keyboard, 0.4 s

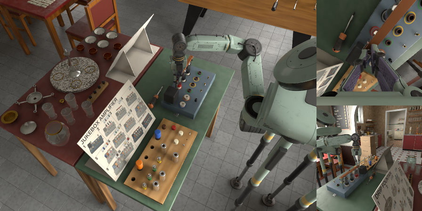R 88 1028 982, 0 100 0, 99 0 16, 8. Base. Camera 1189, -1 79 61, 100 2 0

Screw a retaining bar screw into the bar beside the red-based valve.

> a6 w2 e51 x2
